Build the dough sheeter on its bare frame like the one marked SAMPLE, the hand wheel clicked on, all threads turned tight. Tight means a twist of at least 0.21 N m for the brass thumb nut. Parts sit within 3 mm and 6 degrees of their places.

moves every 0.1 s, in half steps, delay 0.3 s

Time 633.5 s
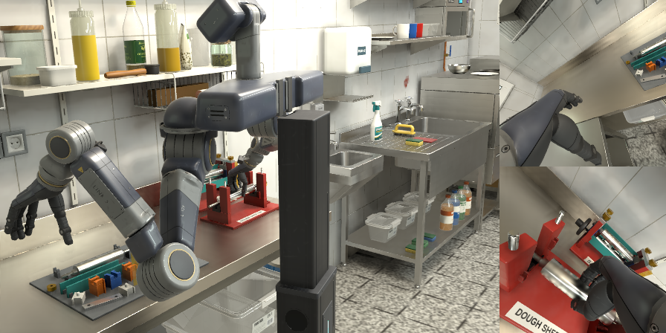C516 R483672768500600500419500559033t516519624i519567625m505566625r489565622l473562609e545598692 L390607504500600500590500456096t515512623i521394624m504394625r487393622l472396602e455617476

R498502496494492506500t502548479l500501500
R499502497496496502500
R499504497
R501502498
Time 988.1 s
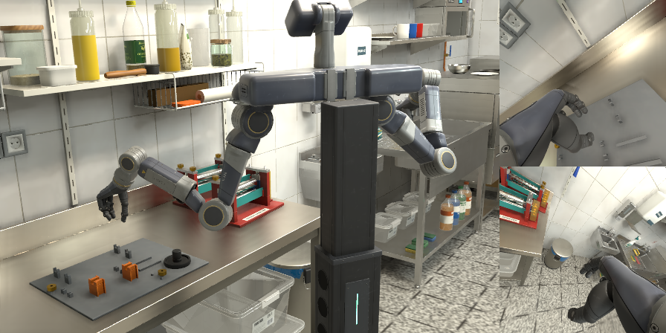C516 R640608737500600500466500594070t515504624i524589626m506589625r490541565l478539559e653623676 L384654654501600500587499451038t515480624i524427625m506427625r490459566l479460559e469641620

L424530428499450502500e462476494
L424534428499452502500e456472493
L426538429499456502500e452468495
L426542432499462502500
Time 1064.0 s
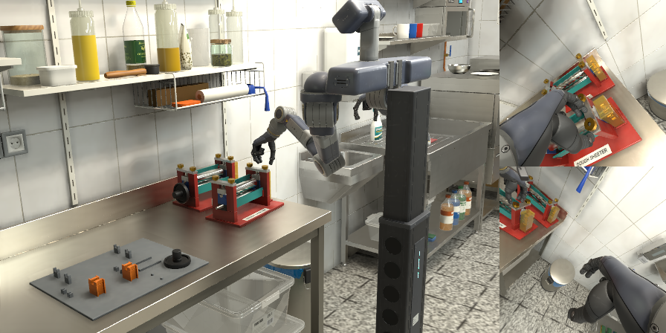C516 R625608820500600500424500565070t515504624i524589626m506589625r490541565l478539559e667623774 L512643788500600500581500441040t516481624i524425626m506426625r490460564l479461559e567627711

L443492402494502503500e486518485
L445500403494502503500e480522479
L445506403494502503500e477524475
L445508403495502504500e477522475
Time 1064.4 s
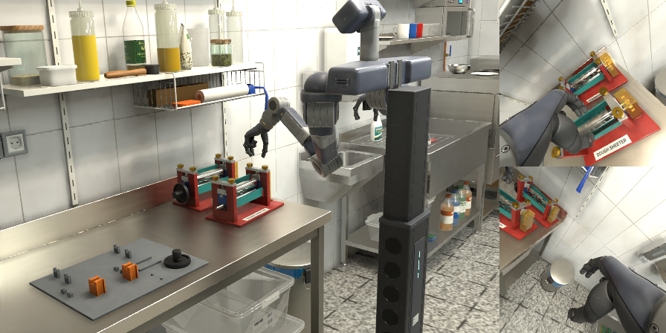C516 R625608820500600500424500565070t515504624i524589626m506589625r490541565l478539559e667623774 L502634772498600498580500441040t516481624i524425626m507426625r490460566l479461560e565628710

L445512403494502506500
L445514403493502505500
L445516403493502505500
L447518404493502505500
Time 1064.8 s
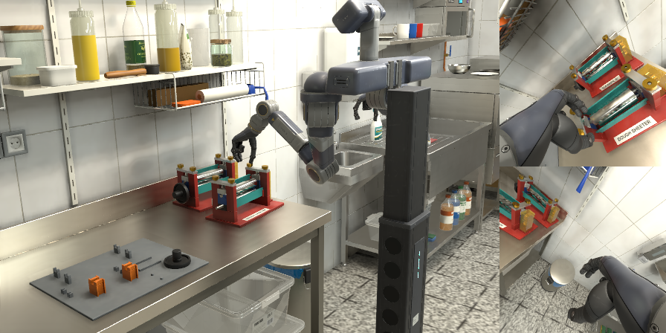C516 R625608820500600500424500565070t515504624i524589626m506589625r490541565l478539559e666623774 L490634752495600494579500439040t516481624i524425626m507426625r490460566l479461560e560633705

L447520404493502505500e477514475
L447522404494502506500e479512476
L447524404494502506500
L448526407493502505500
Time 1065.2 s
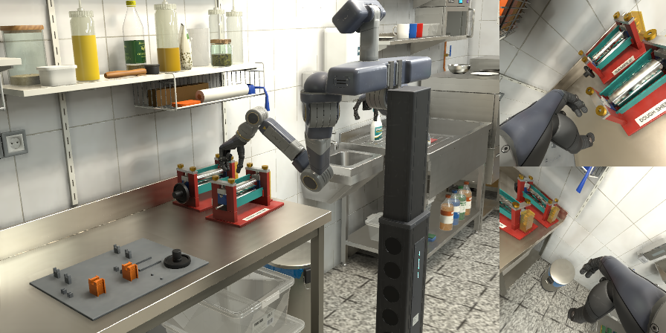C516 R625608820500600500424500565070t515504624i524589626m506589625r490541565l478539559e667623774 L478638731491599489578500438040t516481624i524425626m507426625r490460566l479461560e554638699

L448528407493502505500
L446530406494502506500
L448532407494502506500e475506483
L448534407494502506500e474502489
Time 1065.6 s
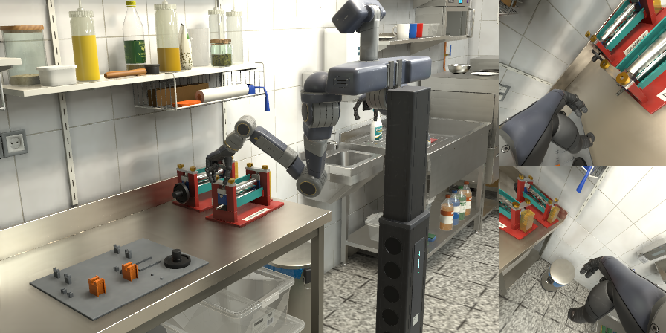C516 R625608820500600500424500565070t515504624i524589626m506589625r490541565l478539559e666623774 L466643711487598484577500436040t516481624i524425626m507426625r490460566l479461560e549640693

L449536408494502506500e471500490
L451538409494502506500
L450540411495500504500
L450544411495500504500
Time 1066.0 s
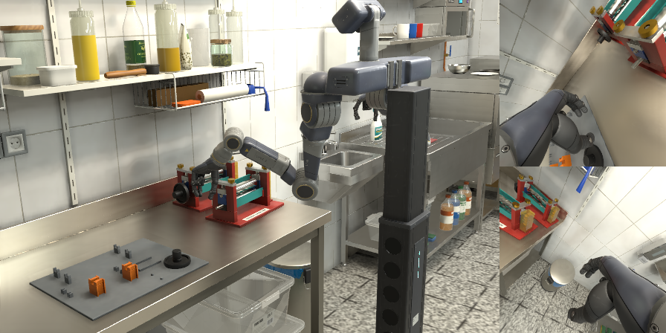C516 R625608820500600500424500565070t515504624i524589626m506589625r490541565l478539559e667623774 L454650691483596480576500435040t516481624i524425626m507426625r490460566l479461560e543642690

L451548414495502504500
L455554418495502504500
L459560428e466494487
L469562442498500503500e474494489
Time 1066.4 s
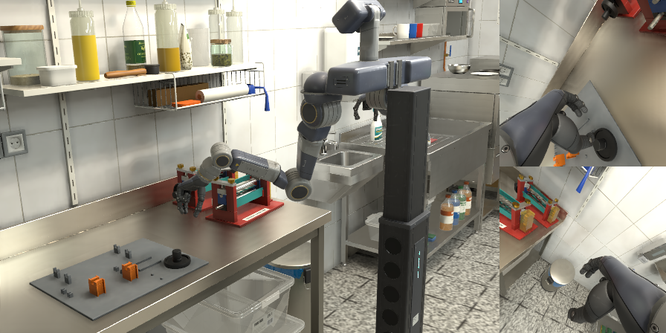C516 R625608820500600500424500565070t515504624i524589626m506589625r490541565l478539559e667623774 L442659672480595476576499435040t516481624i524425626m507426625r490460566l479461560e535641687

L484554468
L496542486
L500520496
L501504498
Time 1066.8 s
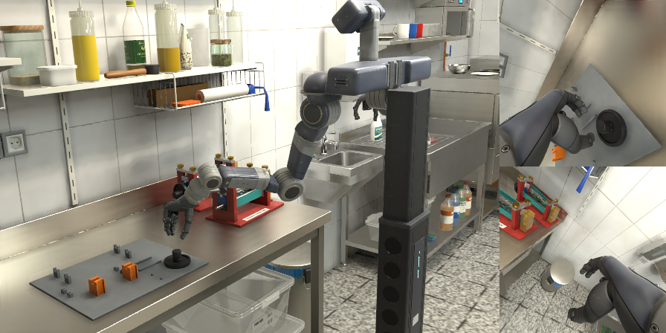C516 R625608820500600500424500565070t515504624i524589626m506589625r490541565l478539559e667623774 L433672656478594474575499434040t516481624i524425626m507426625r490460566l479461560e527640684

hold
hold
hold
hold
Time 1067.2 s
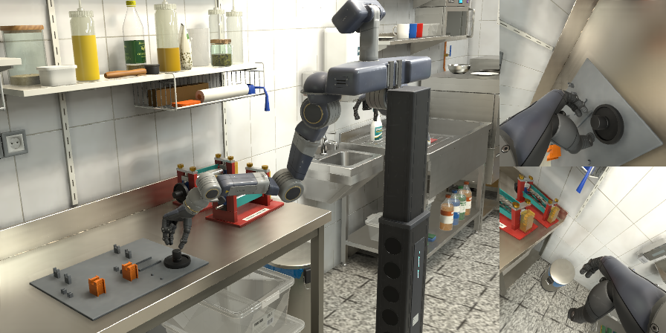C516 R625608820500600500424500565070t515504624i524589626m506589625r490541565l478539559e667623774 L432678655478594474575500434040t516481624i524425626m507426625r490460566l479461560e528640683

L503500499
L504500500
hold
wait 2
L503514499
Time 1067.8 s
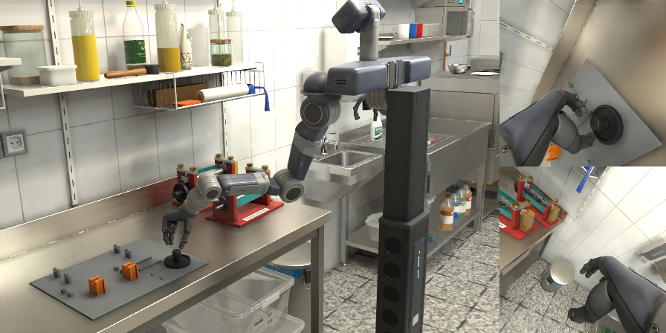C516 R625608820500600500424500565070t515504624i524589626m506589625r490541565l478539559e666623774 L433678655478594474575499434040t516481624i524425626m507426625r490460566l479461560e528640683

L505530499502500501500
L504538498
L502538497
L501530498
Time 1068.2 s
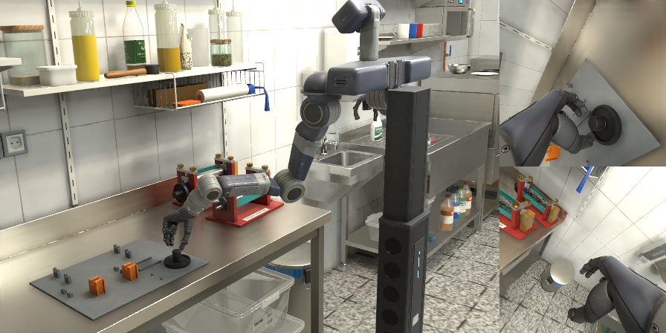C516 R625608820500600500424500565070t515504624i524589626m506589625r490541565l478539559e667623774 L433680655477594474575500434040t516481624i524425626m507426625r490460566l479461560e529641683

L501522498
hold
hold
hold
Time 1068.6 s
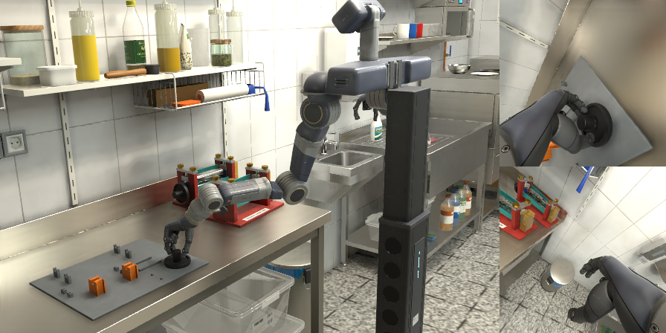C516 R625608820500600500424500565070t515504624i524589626m506589625r490541565l478539559e667623774 L433687655477594474575500434040t516481624i524425626m507426625r490460566l479461560e531642681

L503500499t499492500i500506499m500508500
Lt499489500m500510500
Li500506500m500505500
Lt500497500i500504500m500504500
Lt500503500i500504500m500499500
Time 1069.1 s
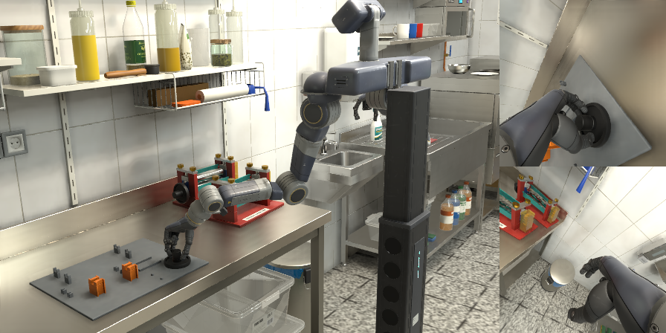C516 R625608820500600500424500565070t515504624i524589626m506589625r490541565l478539559e667623774 L433688655477594474575500434038t515480624i524426626m507427625r490460566l479461560e531642681

Lt501493498m500504498
Lt503475492i499510498m499511496r500499498l500500498
Lt504463485i498515495m499517493r500500497l501500497
L501484498t503472490i498512496m499513495
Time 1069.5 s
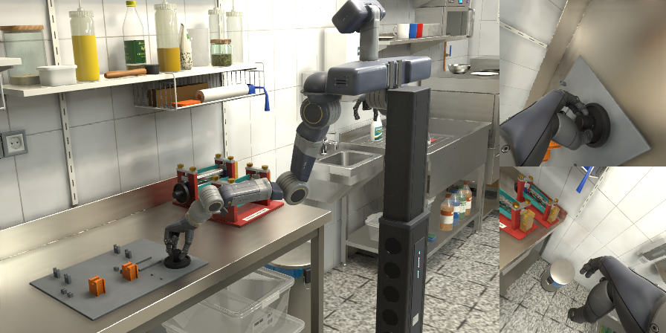C516 R625608820500600500424500565070t515504624i524589626m506589625r490541565l478539559e667623774 L433688655477594474575500434027t515475624i524433625m507433625r490460566l479461560e531642681

L500458500t502475491i498513496r500500497l501499497
L504440521508500493500t502478493i498512497m500512496r500500497e480488518
L512438551523500481500t501480493i498510497m500511496l500500498e467478529
L517448575535498472500r500500497l500500498e456470532
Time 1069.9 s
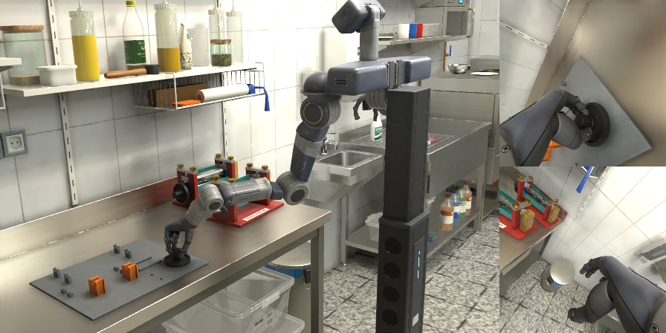C516 R625608820500600500424500565070t515504624i524589626m506589625r490541565l478539559e667623774 L433686655477594474575500434022t515470624i524433625m506434625r490460563l479461557e531642681

L520462585544498463500l500500498
L521476591549498459500t502479493i499511497r500499497l500499498
L519486587552496458500
L519492583555496458500t501480494i499510497l500499498
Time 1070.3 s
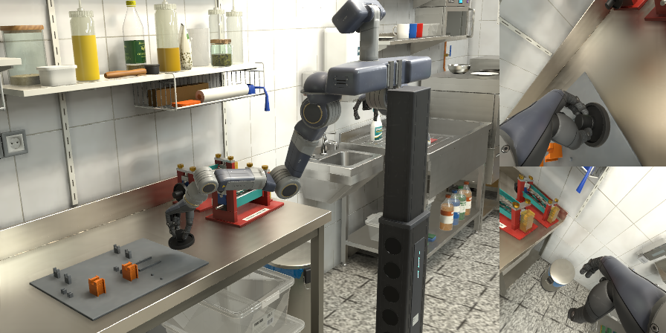C516 R625608820500600500424500565070t515504624i524589626m506589625r490541565l478539559e666623774 L436674669492599493576501434022t515471624i523433625m506434625r490460559l479460554e525638686

L520496581554498459500r499499499
L522502582552498458500e469474510
L522506585552498458500t502481494m500510496l500499499e473476507
L524510590552498458500i498509497r500499499e481482505
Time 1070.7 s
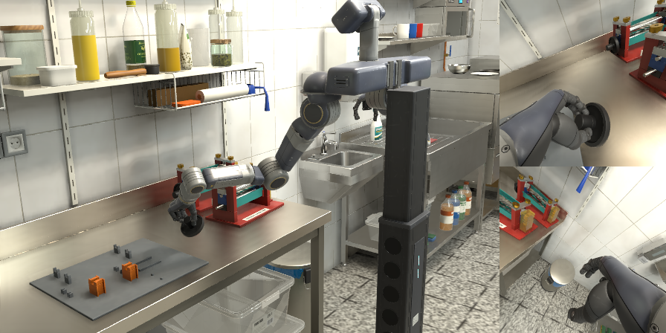C516 R625608820500600500424500565070t515504624i524589626m506589625r490541565l478539559e666623774 L442671689523592531577502437022t515471624i524434625m506434625r490459557l478459552e516631690

L527516592549496459500
L528522591544496463500r500499499
L530526587539498469500t502480493
L530526571528498479500t502479493i499510497m499511496
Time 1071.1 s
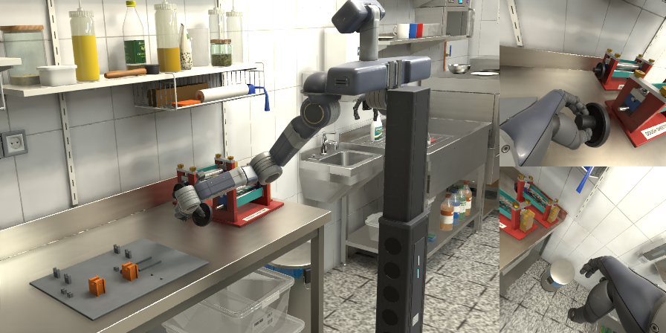C516 R625608820500600500424500565070t515504624i524589626m506589625r490541565l478539559e667623774 L448672710548562562579501438022t514471624i524434625m507434625r490458556l478458551e510627692

L526524550512498491500t502478493
L518518529t502477492i499511497m499512496
L510506510i498511497
L503500499
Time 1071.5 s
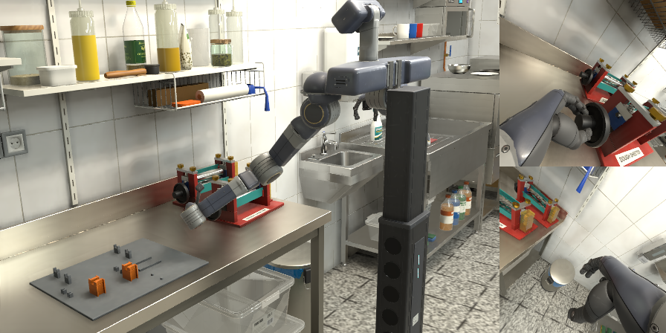C516 R625608820500600500424500565070t515504624i524589626m506589625r490541565l478539559e667623774 L455677728557534575580500440022t514471624i524434625m506434625r490457556l478458551e510627691

Lt503478493
hold
R485492494t500508500i500493500m500492500
R459480488t500512500i500489500m500488500 Lt502479493i499510497m500511496
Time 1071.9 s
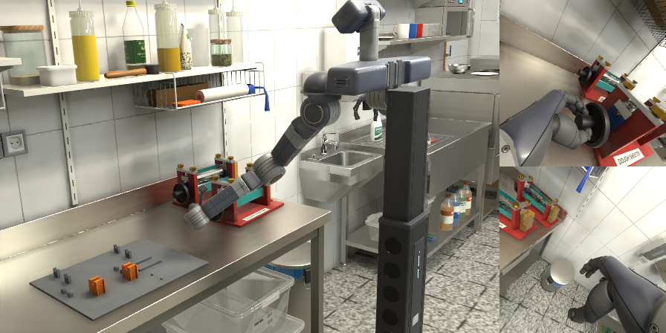C516 R625608820500600500424500565070t515504624i524589626m506589625r490541565l478539559e667623774 L456678731556534575580500440022t514471624i523433625m505434625r490457556l478458551e513628693

R429478482t500511500i500489500m500488500e499474534 Lt502480493
R409488477500498500500t500510500i500488500m500488500e504468533 Lm500510496
R399500474t500510500i500488500m500488500e504466533 Lt501480494
R398506473t500510500i500487500m500488500e491470539
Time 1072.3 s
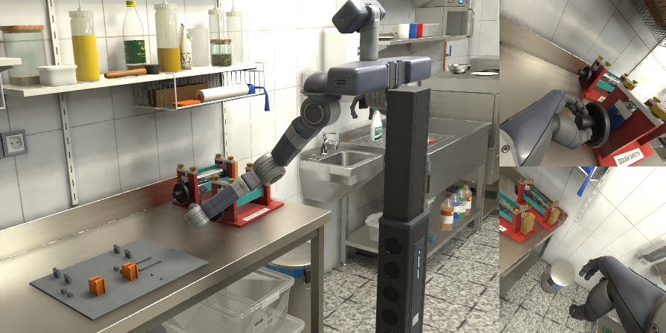C516 R619605819500600500424500565054t515512625i524581626m506581625r490541565l478539559e666622776 L456678731556534575580500440022t515471624i524434625m505434625r490457556l478458551e513628693

R398510473t500510500i500487500m500488500e486466545
R397514475502498501500t500511500i500493500e485456549
R398516476t500511500i500493500m500494500e473454554
R399518474501498503500t500504499i499496499m500497499e452468555
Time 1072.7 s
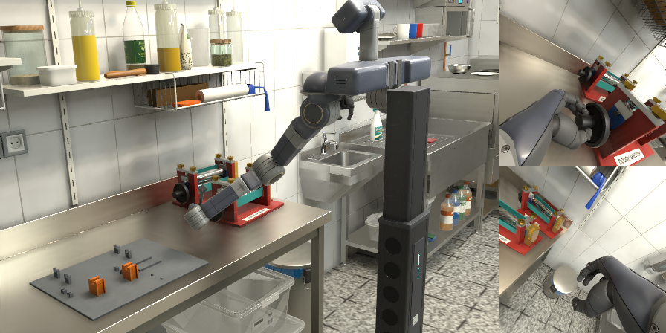C516 R597606814500600500424501565028t515524625i524566626m506566626r490541565l478539559e666614784 L456678731556534575580500440022t514471624i524434625m505434625r490457556l478458551e512628693

R399520474499498502500t502517494i498488496m499489496r500500498l501500499
R398522476500498500500t500504499i500497499m500498499r500500501l501500500
R400524477502498501500t501514496i499494498m500494498r500500499l501500499
R401526475501498503500t502519492i498492497m500493496r500500497l500500497
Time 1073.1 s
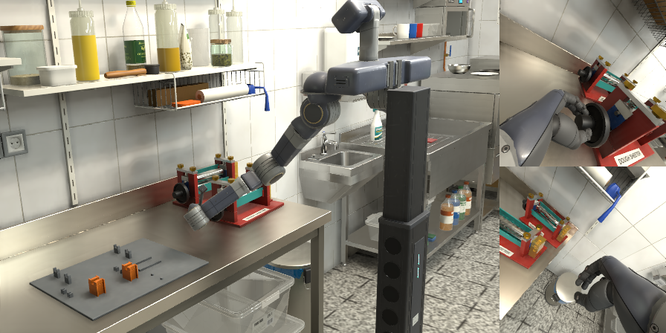C516 R574610809500600500423500563009t515534624i523558625m506559625r490541565l478539559e660605796 L456678731556534575580500440022t514471624i524434625m505434625r490457556l478458551e513628693

R402526473501498503500t500496501i500502501m500501501r500500501l500500501e413494526
R404528474502498501500t499491503i501504501m500505502e414492521
R405532477r500500502l500500502e414496513
R405534477500498500500r500500501l500500501e413504503
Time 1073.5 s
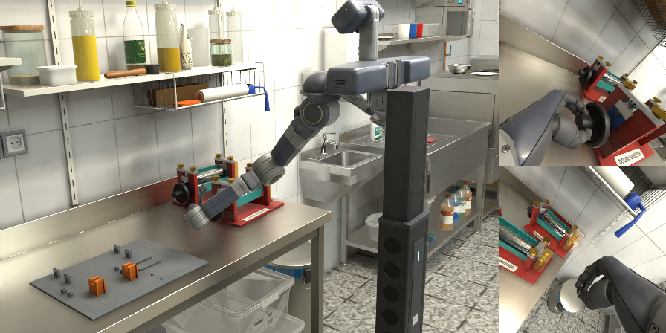C516 R552616805500600500422500562000t516545621i522553624m506552623r490541563l479539557e641604805 L456678731556534575580500440022t514471624i524434625m505434625r490457556l478458551e513628693

R405538477m500501501e413516491
R407542476501498503500e416514486
R411548478
R414552480
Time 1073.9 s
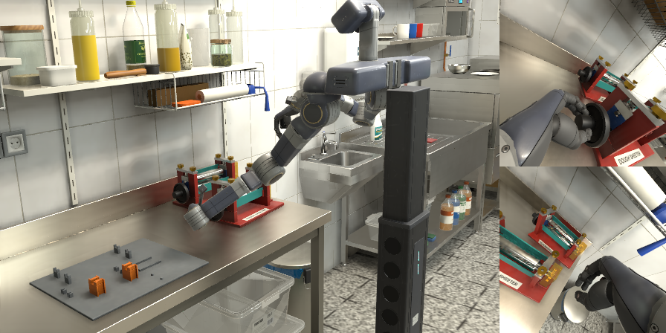C516 R530623800501600500421501561006t515536624i524557625m506557625r490540566l479539560e622602809 L456678731556534575580500440022t514471624i524434625m505434625r490457556l478458551e513628693

R427562483500498500500
R445572487
R467570493e481522482
R488558497e498520487
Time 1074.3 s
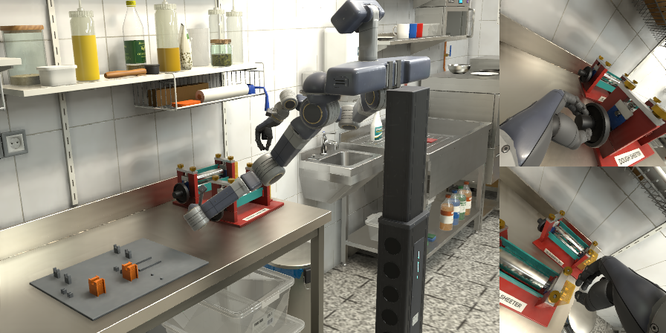C516 R510634796500600500420500560006t515536624i524557625m506557625r490540566l479539560e605605805 L456679731556534575580500440022t514471624i524434625m505434625r490457556l478458551e513628693

R502536501e505516491
R504516500e505510496
Re500502500
hold
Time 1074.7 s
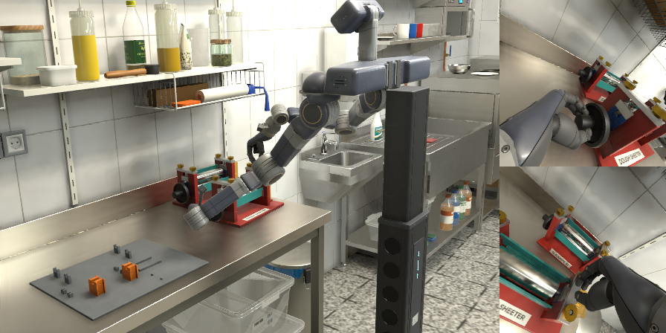C516 R504648794501600500420501560006t515536624i524557625m506557625r490540566l479539560e600609801 L456678731556534575580500440022t514471624i524434625m505434625r490457556l478458551e513628693

R503498499
R503500499
R503504499
R503508499
R504508498
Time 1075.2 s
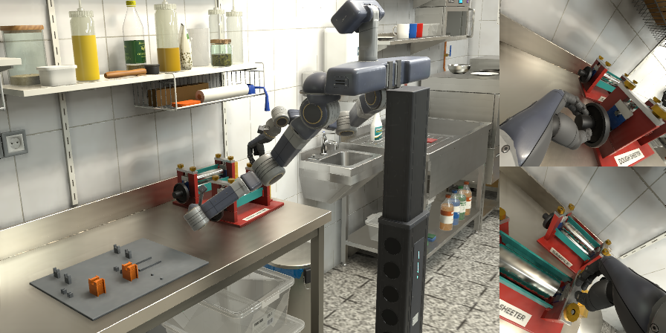C516 R504649795500600500420500560006t515536624i524557625m506557625r490540566l479539560e600611801 L456679731556534575580500440022t514471624i524434625m505434625r490457556l478458551e513628693

R505512499
R504516498
R503498499
hold
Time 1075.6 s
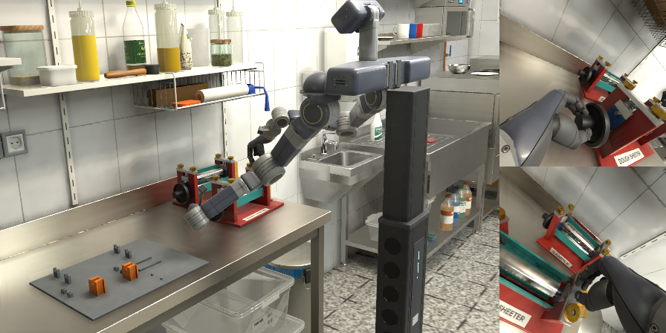C516 R504650795500600501420499560006t515536624i524557625m506557625r490540566l479539560e600611801 L456678731556534575580500440022t514471624i524434625m505434625r490457556l478458551e513628693

hold
R503500499500500500500
R504500498
hold
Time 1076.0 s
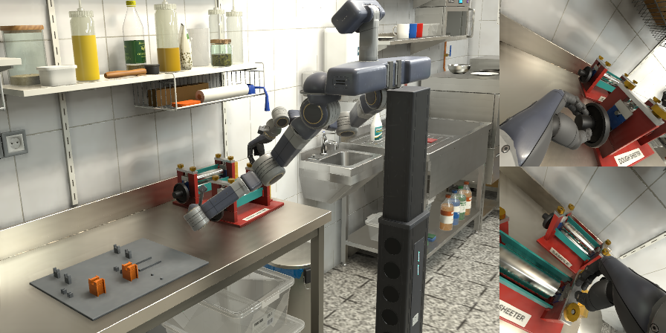C516 R504650795500600501420500560006t515536624i524557625m506557625r490540566l479539560e600611801 L456679731556534575580500440022t514471624i524434625m505434625r490457556l478458551e513628693

R504504498m500501500
R503512499
R503516499
R504516498
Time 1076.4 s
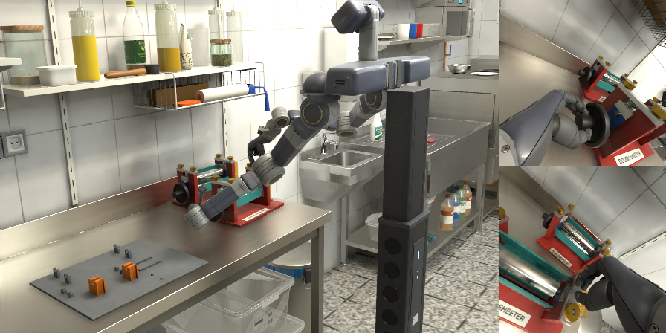C516 R504650795500600501420500560006t515536624i524557625m506557625r490540566l479539560e600611801 L456678731556534575580500440022t514471624i524434625m505434625r490457556l478458551e513628693

Rm501503501
hold
Rm501503502
R504516498
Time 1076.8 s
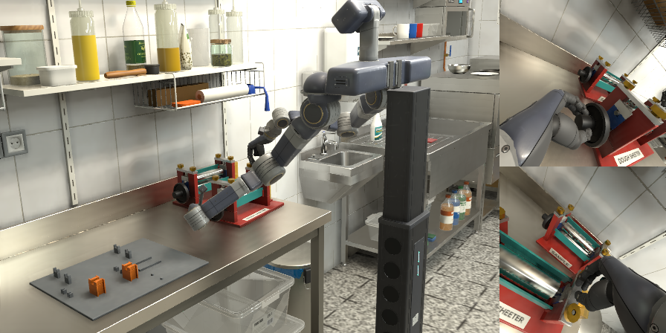C516 R504650795499600502420498560006t515536624i524557625m506556624r490540566l479539560e601612800 L456678731556534575580500440022t514471624i524434625m505434625r490457556l478458551e513628693

R504520498m500504503
R505524496
hold
Rm500505503
hold
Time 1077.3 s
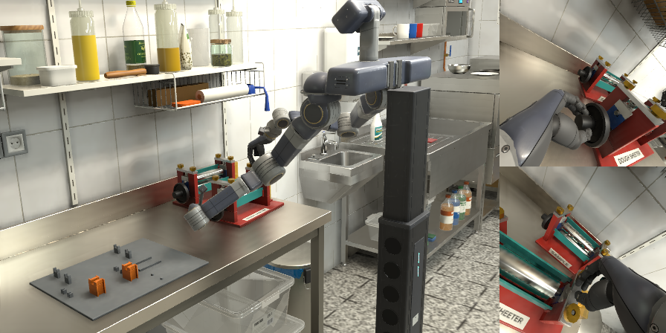C516 R504650795498600502420497560006t515536624i524557625m506556624r490540566l479539560e601612800 L456678731556534575580500440022t514471624i524434625m505434625r490457556l478458551e513628693

hold
Rm501505503 L501498503
L504498505501498498500
Rm501506503 L507498508
R504524498 L507500508
L505500507
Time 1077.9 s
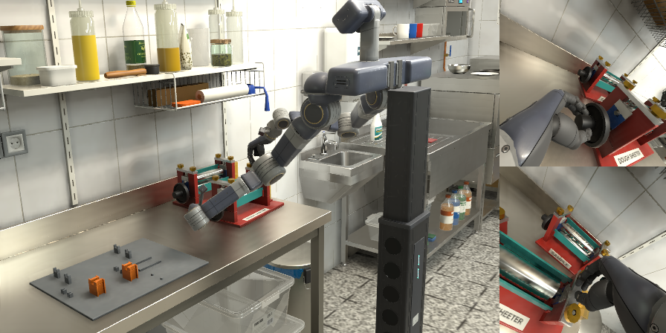C516 R504650795498600503420496560006t515536624i524557625m506556625r490540566l479539560e601612800 L456678731556534575580500440022t514471624i524434625m505434625r490457556l478458551e513628693

L507500508
L506500510
Rm500507503 L504500509
L503500506
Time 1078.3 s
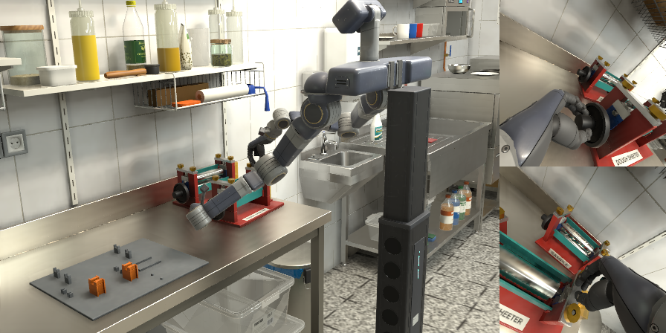C516 R504650795498600503420496560006t515536624i524557625m506556625r490540566l479539560e601612800 L458678732556534576580500441022t514471624i524434625m505434625r490457556l478458551e514628694

L502500504
hold
hold
hold
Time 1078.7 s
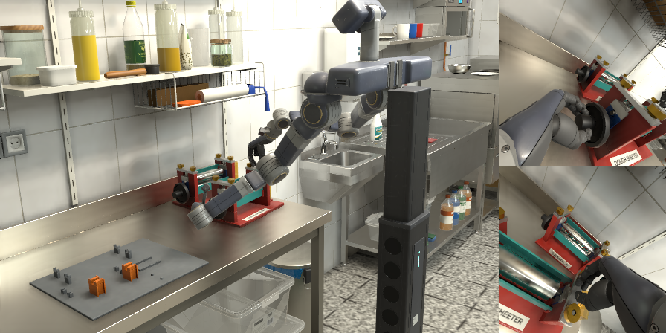C516 R504650795497600503420496560006t515536624i524557625m506556625r490540566l479539560e601612800 L459678734556534576580500441022t514471624i524434625m505434625r490457556l478458551e516629695

Rm501508503
hold
L498500503
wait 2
L500500500
hold
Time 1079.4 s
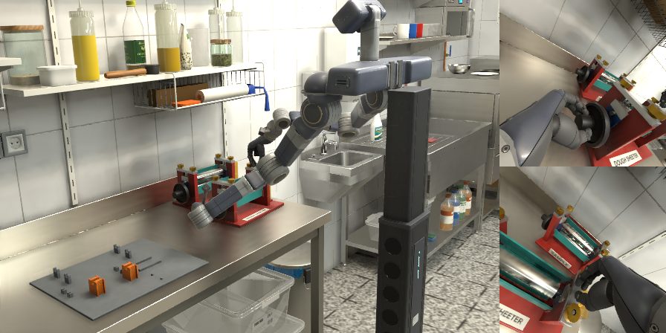C516 R504650795498600503420496560006t515536624i524557625m506557625r490540566l479539560e601612800 L459678734556533576580500441022t514471624i524434625m505434625r490457556l478458551e516628695

R502524497 L502500504
R500524493m501508503 L505500507
R499524490 L507500511
Rm501509503 L508500514
L508500514t503480494i498510497m501510496
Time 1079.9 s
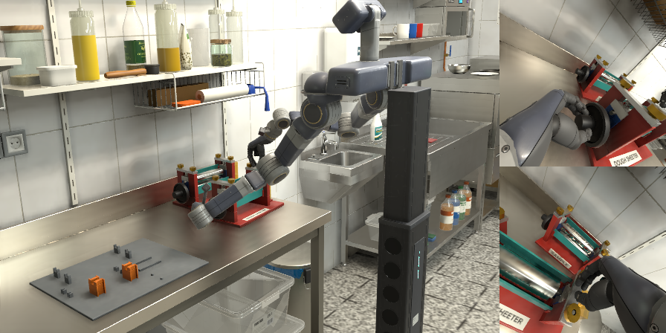C516 R504650795498600503420496560006t515536624i524557625m506556625r490540566l479539560e601612800 L459678735556534576580500441022t514471624i524434625m506434625r490457556l478458551e516629695

L510502515
L512502516
Lt504478493i498511497m500511496
Rm502510504 Lt504477492
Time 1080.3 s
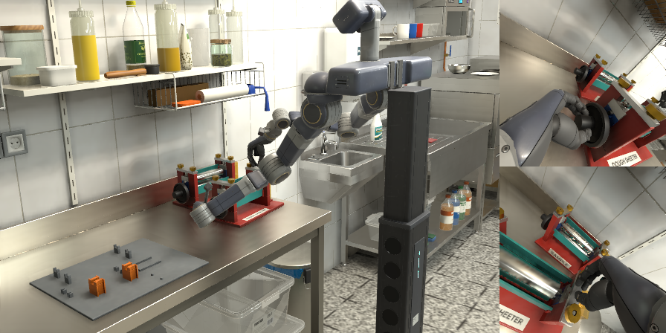C516 R503650795498600503421496561006t515536624i524557625m506556625r490540566l479539560e600612800 L460678736555534576581500441022t513471624i524434625m506434625r490457556l478458551e518629697

Lt505476492i498512497m500512496
hold
L513500517t505475491m500513495
R499522490 L516500521
Rm503511504 L516500523t505476492m499512496
R499524490 Lt504476492i499511497
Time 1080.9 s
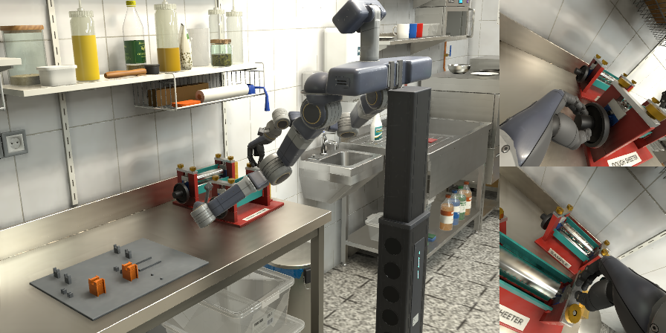C516 R503650795498600503421497561006t515536624i524557625m506556625r490540566l479539560e600612800 L460678736555534576581500442022t513471624i523434625m507434625r490457556l478458551e518629697

hold
hold
R497522489m503511505 L521502528
R496522486 L523502532
hold
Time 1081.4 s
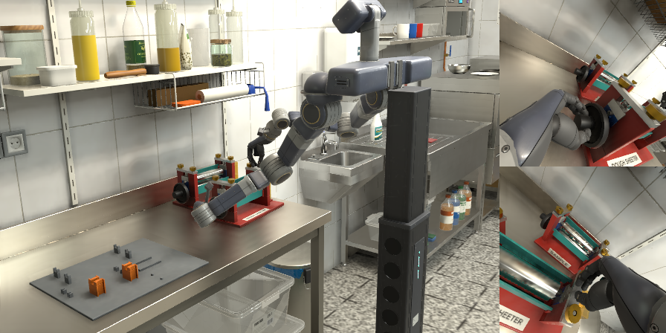C516 R503650795498600503421497561006t515536624i524557625m506556625r490540566l479539560e600612800 L460678737554534577582500442022t512471624i523434625m506434625r490457556l478458551e519629698

Rm503511504
hold
hold
R497522489 L516502521
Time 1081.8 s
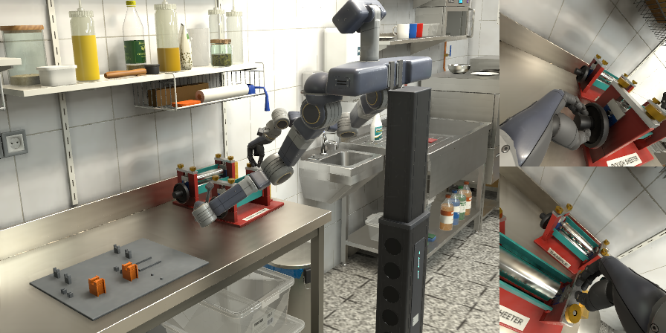C516 R503650795499600504421497562006t515536624i524557625m506557626r490540566l479539560e600612800 L461678737554534577582500443022t512471624i523435625m506434625r490457556l478458551e520629698

R499522490 L509502512
R500520493m504511503 L505502507
R501520494 L501502503
R501518494m503511503 L498502499
R500518496 L498502496
R500518496 L498500496t503477492i499510497m500511496
